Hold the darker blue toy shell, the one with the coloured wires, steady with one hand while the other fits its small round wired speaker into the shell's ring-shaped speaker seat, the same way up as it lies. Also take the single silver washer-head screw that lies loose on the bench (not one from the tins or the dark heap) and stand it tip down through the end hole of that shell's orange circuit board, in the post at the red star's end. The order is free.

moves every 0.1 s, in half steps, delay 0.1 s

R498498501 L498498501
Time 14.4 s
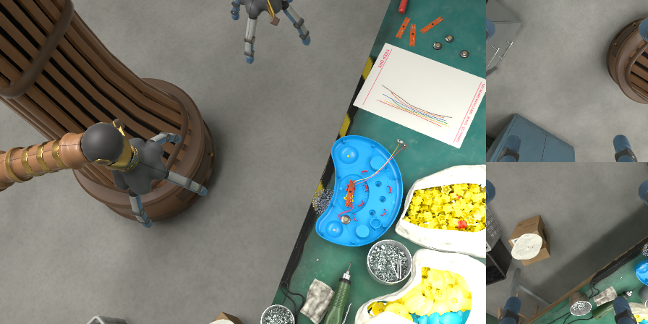C569 R406788346511599506594492468195t500390679i609500679m500609679r391500679e295737342 L474794454502600492451494413195t500610679i610500679m500390679r390500679e400736534

Re506508513
Re507518535
Re510524548
Re513524551
Re514522550
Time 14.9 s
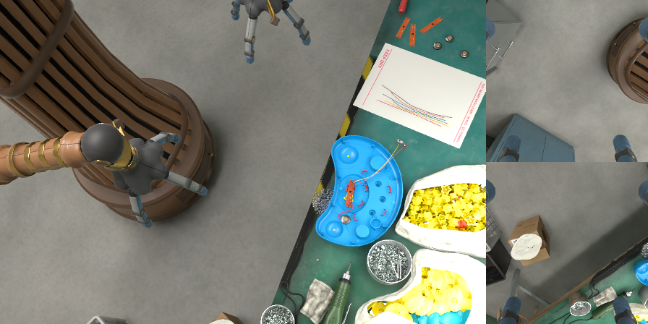C569 R406788346511599506594491468195t500390679i609500679m500609679r391500679e296740348 L474794454502600492451494413195t500610679i610500679m500390679r390500679e400736534

Re517520550
Re517520550
Re517518550
Re519516549
Re520514548
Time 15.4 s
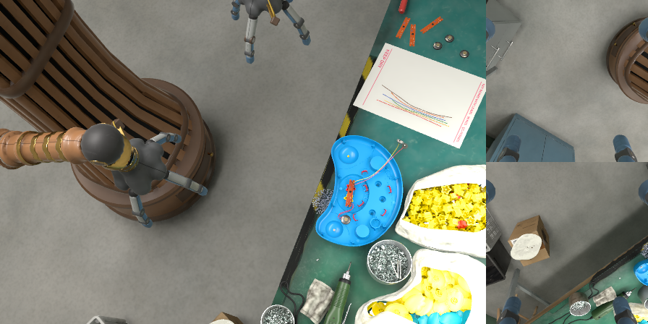C569 R406788346511599506594491468195t500390679i609500679m500609679r391500679e299746362 L474794454502600492451494413195t500610679i610500679m500390679r390500679e400736534

R497500502e520512548
Re520512548
Re521510545
Re521508542
Re520506538
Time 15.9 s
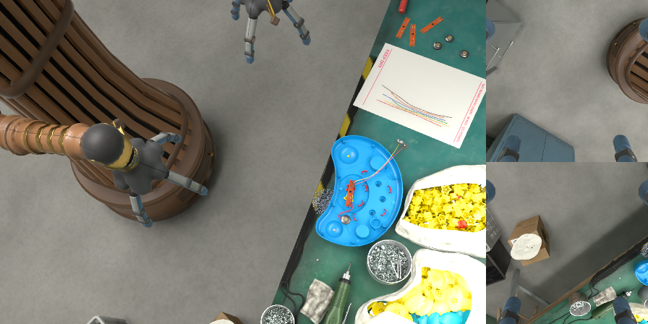C569 R406788346511599506594491468195t500390679i609500679m500609679r391500679e304749376 L474794454502600492451494413195t500610679i610500679m500390679r390500679e400736534

Re520506535
Re518504532
Re517504528
Re517502525
Re516502523
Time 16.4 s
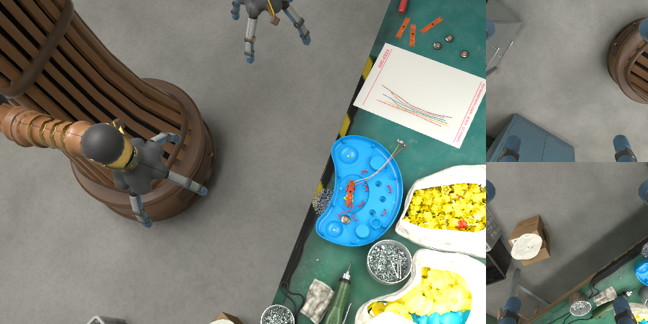C569 R406788346511599506594491468195t500390679i609500679m500609679r391500679e306750382 L474794454502600492451494413195t500610679i610500679m500390679r390500679e400736534

hold
Re512502516
hold
Re512502516
hold
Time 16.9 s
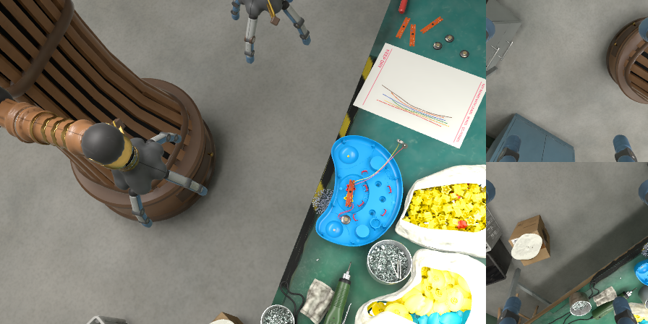C569 R406788347511599506594491468195t500390679i609500679m500609679r391500679e308750386 L474794454502600492451494413195t500610679i610500679m500390679r390500679e400736534

hold
Re510500513
hold
hold
hold
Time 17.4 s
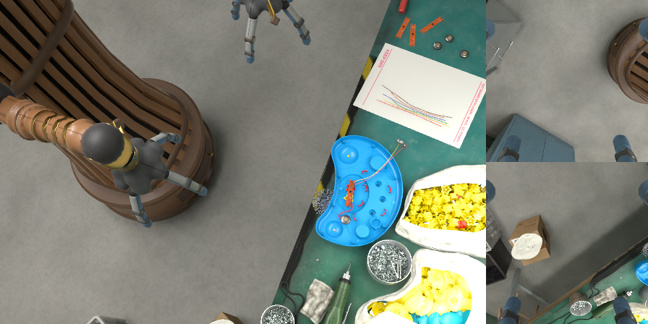C569 R406788346511599506594491468195t500390679i609500679m500609679r391500679e309750387 L474794454502600492451494413195t500610679i610500679m500390679r390500679e400736534

R507500499502508499500t500503500i497500500m500497500r503500500 L506498488500506497500t500497500i497500500m500503500r504500500
R519500498504516499500t500509500i491500500m500491500r509500500 L516498475498514494500t500491500i491500500m500509500r509500500
R530498496506524498500t500512500i488500500m500489500r512500500 L526498462497524492500t500488500i488500500m500512500r512500500
R539498494508530497500t500510500i489500500m500489500r511500500 L534498453497530490500t500490500i489500500m500511500r511500500
R545500495509534498500t500507500i489500500m500489500r511500500e549496510 L538496444496532488500t500493500i489500500m500511500r511500500e554472488
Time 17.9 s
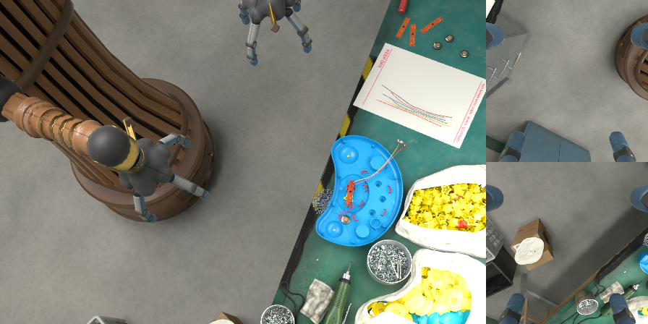C569 R411788346513599508589492455178t500401679i598500679m500599679r402500679e314750389 L478794447505599490439495421178t500599679i599500679m500401679r401500679e405734533

R545498495509536498500t500505500i489500500m500489500r511500500 L538494444494532487500t500495500i489500500m500511500r511500500e553470486
R551498493508540497500t500505500i489500500m500489500r511500500 L538494444494532487500t500495500i489500500m500511500r511500500e548472483
R547498495508536497500t500506500i489500500m500489500r511500500 L538496445493534488500t500494500i489500500m500511500r511500500e547474478
R543498496509536495500t500508500i489500500m500489500r511500500 L538496444493534488500t500492500i489500500m500511500r511500500e545474477
R545498495509536495500t500508500i489500500m500489500r511500500 L538494444494532487500t500492500i489500500m500511500r511500500e543472474
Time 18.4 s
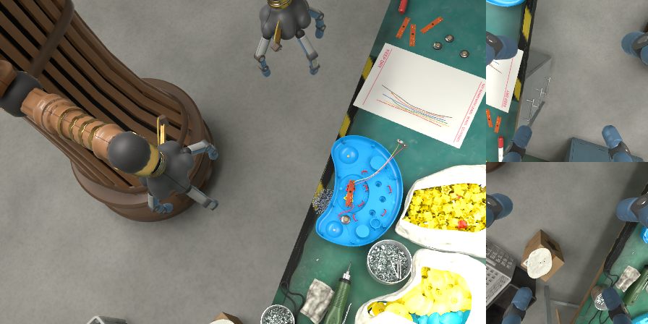C569 R425788345518598511568496427151t500411679i582500679m500582679r418500679e326748391 L490793432511598484417500444151t500589679i582500679m500418679r418500679e419726528

R545498495508534497500t500509500i489500500m500489500r511500500 L539494446494532487500t500491500i488500500m500512500r512500500e542472472
R543498496508534497500t500509500i489500500m500489500r511500500 L539494446494534487500t500491500i488500500m500512500r512500500e540472470
R543498496508536497500t500509500i488500500m500488500r512500500 L540496445494534487500t500491500i488500500m500512500r512500500e539470466
R546498497508536497500t500509500i488500500m500488500r512500500 L539496443493534488500t500491500i488500500m500512500r512500500e537470463
R545498495506534495500t500509500i488500500m500488500r512500500 L538494444493532488500t500491500i488500500m500512500r512500500e534470460
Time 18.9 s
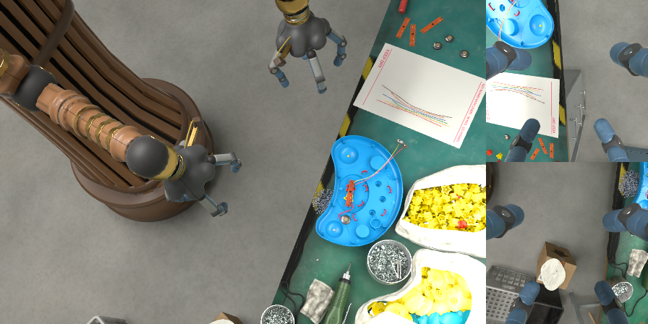C569 R440788343525596512536502407116t500427679i562500679m500563679r438500679e339745393 L503792414516595474403509476116t500573679i562500679m500438679r438500679e433716518

R543498496508534497500t500511500i487500500m500487500r513500500 L539494446494532487500t500489500i488500500m500512500r512500500e533470458
R543498496508534497500t500512500i487500500m500487500r513500500 L539494446494534487500t500488500i487500500m500513500r513500500e532470454
R543498496508536497500t500512500i487500500m500487500r513500500 L539496446494534487500t500488500i487500500m500513500r513500500e530470448
R545498495508536497500t500513500i487500500m500487500r513500500 L539496446494532487500t500487500i487500500m500513500r513500500e528468442
R546498497506534495500t500513499i487500499m500487499r513500499 L539496446496532488500t500487500i487500500m500513500r513500500e523468439
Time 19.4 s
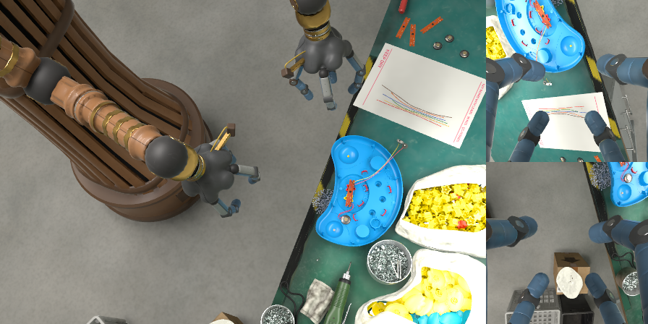C569 R453788342530595510502510400078t500446679i543500679m500543679r457500679e348742396 L514792398517592465402520506078t500554679i543500679m500457679r457500679e441708506

R543498496508534494500t500513499i486500499m500487499r514500499 L542494446494534487500t500487500i487500500m500513500r513500500e523466433
R543498496509536495500t500513500i487500500m500487500r513500500 L539494446494534487500t500487499i487500499m500513499r513500499
R543498496508536497500t500511500i488500500m500488500r512500500 L537494450496530488500t500487499i486500499m500514499r514500499
R546498497508534497500t500512500i488500500m500488500r512500500 L532496454494528489500t500488500i487500500m500513500r513500500
R544498498508534497500t500512500i494500500m500494500r506500500e545476515 L524496466495522491500t500489500i488500500m500512500r512500500
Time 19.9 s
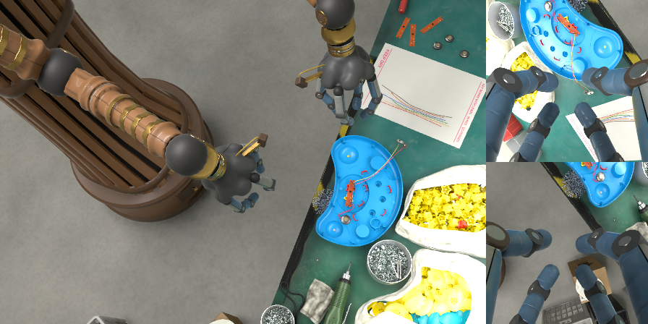C569 R465788341536593507473517405043t500464679i526500679m500526679r474500679e355739398 L525791385514590458410529532041t500535679i525500679m500475679r475500679e445701491

R544496498508536497500t500512500i495500499m500495499r505500499 L514496479498512494500t500489500i494500499m500506499r506500499
R544496498508536497500t500506500 L504496492499506496500t500488500i495500499m500505499r505500499
R544496498508536497500t500506497i487500494m500486494r513500494 Lt500489500
R544498498506536498500t500502500i499500500m500499500r501500500 L498498504t500495496i488500494m500512494r512500494
R544498498506534498500t500504499i496500498m500496498r504500498 L497498502t500498500i499500500m500501500r501500500
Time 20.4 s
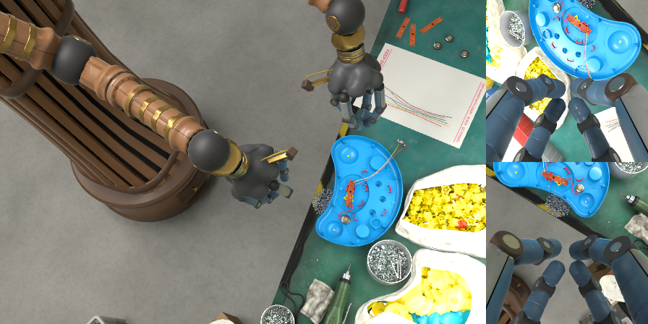C569 R480788339539592501440526424016t500479677i514500676m500514676r486500676e368731402 L528791380513588455414533540010t500516678i513500678m500487678r487500678e446697481

R544498498508534497500t500512495i486500492m500487492r514500492 Lt500496499i496500498m500505498r504500498
R545496495506536495500t500502501i504500502m500504502r496500502 Lt500487494i484499490m500516490r516499490
R545496495506536495500t500503498i496500498m500496498r504500498 Lt500500501i502500502m500498502r498499502
R544498498508536497500t500496503i508501504m500507504r492501504 Lt500501500i500499500m500501500r500499500
R544498498508536497500
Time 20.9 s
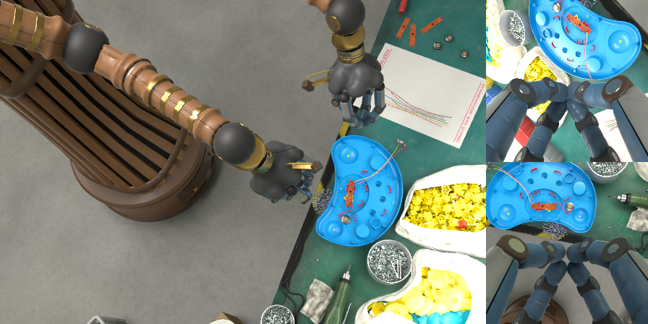C569 R493788338541591495419533451010t500484676i513500676m500513676r487500676e379723403 L528791380514588455414533539008t500515678i512500678m500487678r488500678e446697481

R543496496508534497500 Lt500500501i503500501m500498501r497500501
R542496495508534497500
R537496496506532498500
R527496499503522498500 Lm500499500
R514496499503514498500
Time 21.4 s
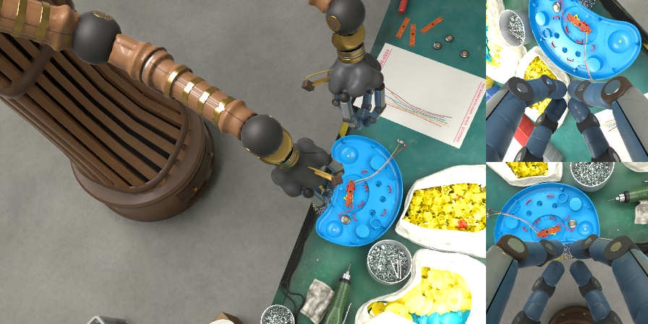C569 R504788337540591489410537478018t500481679i519500679m500519679r481500679e387715402 L528791380514588455414533539009t500515679i515500678m500486679r485500678e446697481

R504496499
R500498500499502498500
hold
R496498501500500500500
hold
